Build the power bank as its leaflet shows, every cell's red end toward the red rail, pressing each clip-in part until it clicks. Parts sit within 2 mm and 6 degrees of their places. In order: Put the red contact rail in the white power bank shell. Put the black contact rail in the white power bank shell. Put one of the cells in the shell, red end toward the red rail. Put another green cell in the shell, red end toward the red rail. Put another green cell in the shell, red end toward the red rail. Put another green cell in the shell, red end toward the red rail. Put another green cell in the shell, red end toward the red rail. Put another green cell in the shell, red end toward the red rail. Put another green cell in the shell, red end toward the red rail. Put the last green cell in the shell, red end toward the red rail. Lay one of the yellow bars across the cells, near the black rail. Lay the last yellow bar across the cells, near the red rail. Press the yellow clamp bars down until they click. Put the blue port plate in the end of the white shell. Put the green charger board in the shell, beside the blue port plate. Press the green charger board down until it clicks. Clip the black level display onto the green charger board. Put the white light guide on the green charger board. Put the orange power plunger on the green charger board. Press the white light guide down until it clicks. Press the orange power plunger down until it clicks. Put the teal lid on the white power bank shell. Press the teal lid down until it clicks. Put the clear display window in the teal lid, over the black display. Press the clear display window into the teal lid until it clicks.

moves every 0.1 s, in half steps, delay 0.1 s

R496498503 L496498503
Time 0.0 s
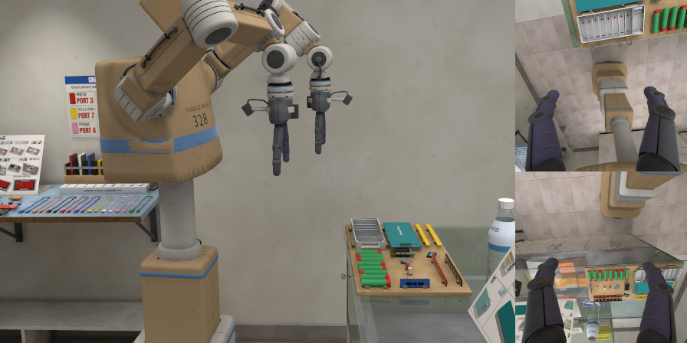C512 R513570609500600500518500598126t500426646i500574647e476488570 L543574689500600500482500402126t500575646i500426647e513483735

B502501504
B509503514
L500498504 B517507526
B524510538
B529513548
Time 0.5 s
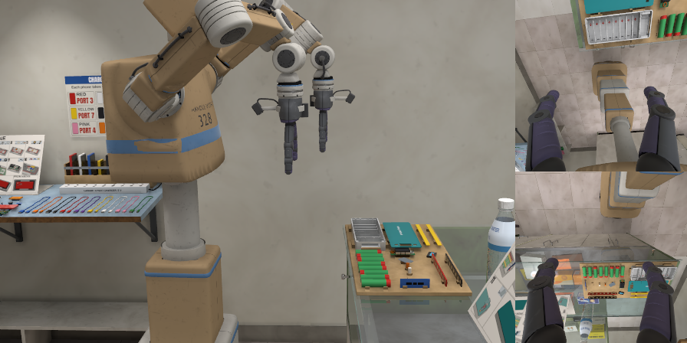C512 R521570613500600500513500599126t500426646i500574647e485488572 L547574695500600500487500401126t500575646i500426647e515483738

R500496504 B534515556
B536516559
B535515556
B532514551
B527511543
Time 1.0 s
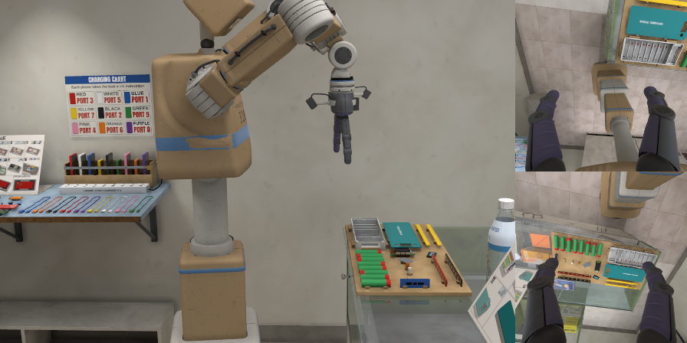C512 R553570637500600500492500600126t500426646i500574647e524488588 L562574722500600500508500400126t500575646i500426647e520483757

B521508533
B513505520
hold
hold
hold
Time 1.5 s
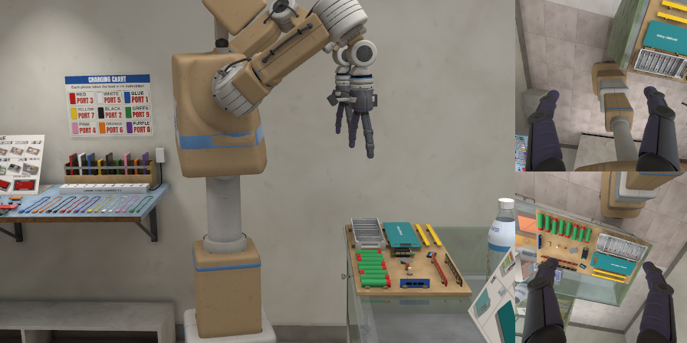C512 R564570649500600500484500599126t500426646i500574647e542488599 L565574734500600500516500401126t500575646i500426647e521483767

hold
hold
hold
hold
hold
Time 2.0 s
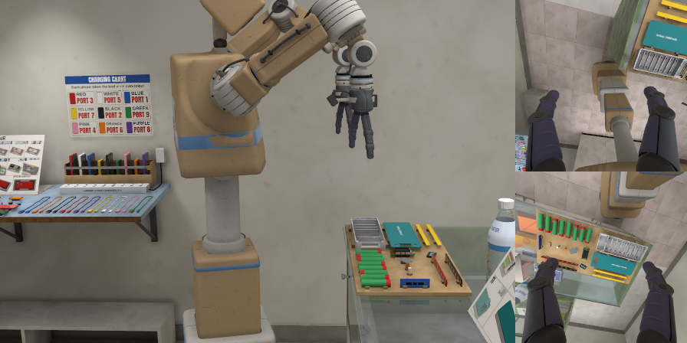C512 R564570648500600500484500599126t500426646i500574647e543488599 L566574734500600500516500401126t500575646i500426647e522483767

hold
hold
hold
hold
hold
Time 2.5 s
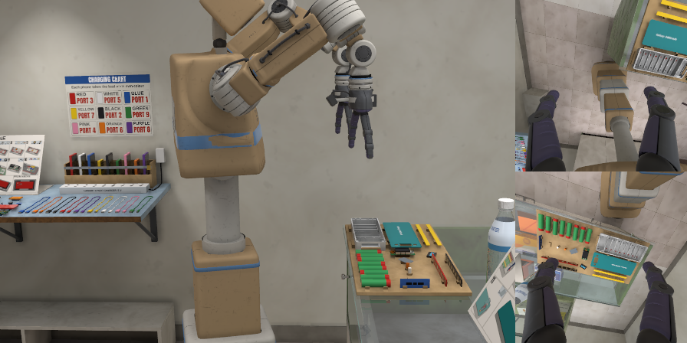C512 R564570648500600500484500599126t500426646i500574647e542488599 L565574733500600500516500401126t500575646i500426647e522483767

hold
hold
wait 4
R509512491500494500500t500509500i500491500e502502501 L496498505
R521530479500488500500t500512500i500488500e504506497 L495498511
R536546466500478500500t500511500i500489500e511520492 L494498517
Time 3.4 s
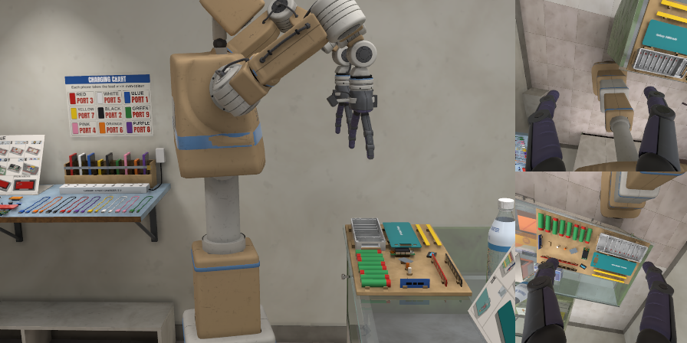C512 R565571647500600500482500598126t500428646i500571647e542488599 L565574734500600500516500401126t500575646i500426647e522483767

R547558458501468498500t500508499i500490499e517532488 L493498523
R551564454501460498500t500506500i500489500e521546484 L492498530
R552564452501456498500t500505500i500489500 L491498536
R553568450499450497500t500506500i500488500 L489498541
R551566454499448497500t500507500i500489496e522550495 L489498541
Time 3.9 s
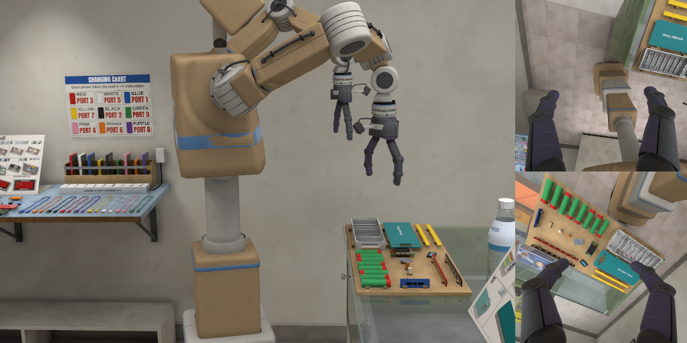C512 R577587636499600501454499589093t500443646i500553647e546497595 L564574740500600500516500401126t500575646i500426647e520482772

R554566453499446497500t500508500i500489492e523562493 L487498545e499510535
R554566453501446498500t500508500i500487485e522566495 L487498545e500512538
R552566452501444498500t500508497i500488487e521566502 L490498544e499512535
R555566451500444496500t500508494i500489492e522562510 L490498544e497512534
R554566453500448496500t500508491i500490498e522564519 L489498541e495510529
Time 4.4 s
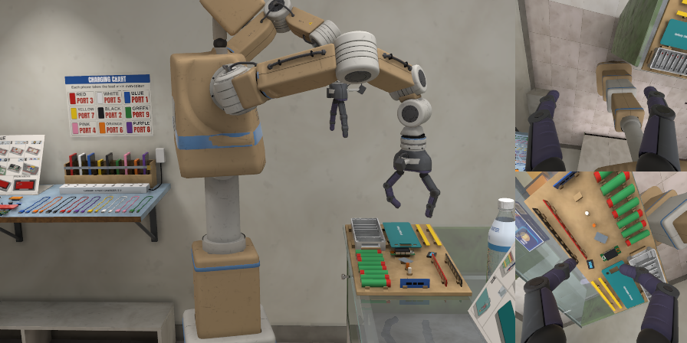C512 R592605623498600501417498556060t500455646i500532633e552512594 L563574751500600500516500401126t500575646i500426647e518483783

R553566455499452497500t500512487i500487499e523568531 L489498537
R551564454499458497500t500511490i500488500e521574544 L491498531
R550560456501464498500t500508494i500495500 L491498527e499508515
R544550459501472498500t500505498i500495500 L492498521e504512515
R536534471500480496500t500505500i500496500 L494498513e505512509
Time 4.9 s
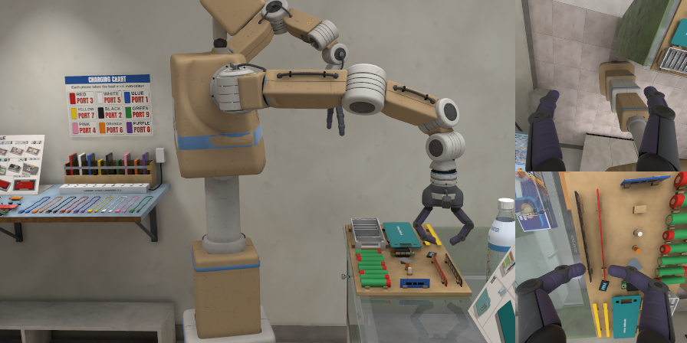C512 R607624609498600501402498517029t500471631i500517631e557530603 L561574760500600500516500401126t500575646i500426647e516485790

R520512487t500505500 L495498506
Rt500509500
R496496503499500497500t500503499i500497499
Rt500508496i500488493
Rt500504500i500501500 L497498501
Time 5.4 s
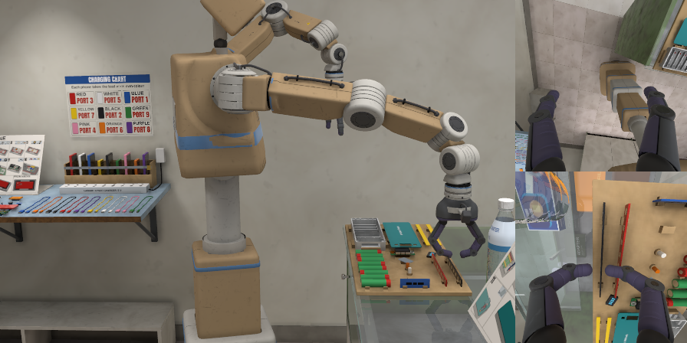C512 R612629605499600501400499508016t500480630i500513631e559538611 L561574762500600500516500401126t500575646i500426647e516486792

Rt500504501
Rt500499501i500504502
Rt500502500i500503501 L495496502
Rt500502500
L495496502
